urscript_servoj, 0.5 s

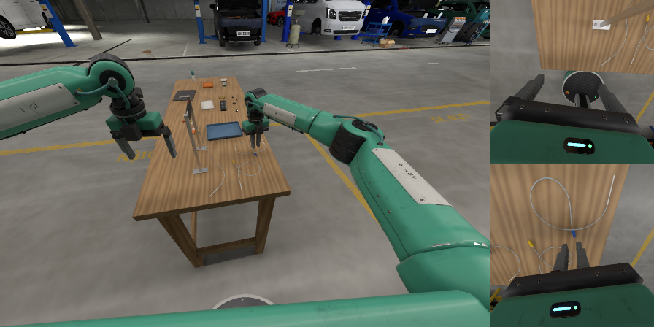R joints 87 12 -86 53 -93 94 -159, 746 -89 69, -7 -3 -100, 35 -94 0, 16. L joints 106 52 -89 112 -76 99 -119, 519 245 224, 0 0 -100, 0 -100 0, 110. Torso joints 591. Camera 138 -4 536, 72 -4 -69, -6 -100 0
servoj([1.5099, 0.2099, -1.5018, 0.9330, -1.6281, 1.6468, -2.7759]) # right
rq_move(218) # right
servoj([1.8454, 0.9126, -1.5463, 1.9582, -1.3240, 1.7289, -2.0730]) # left
rq_move(0) # left
set_torso([0.591])

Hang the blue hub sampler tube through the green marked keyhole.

servoj([1.4627, 0.2098, -1.5265, 0.9184, -1.6565, 1.5884, -2.8769]) # right
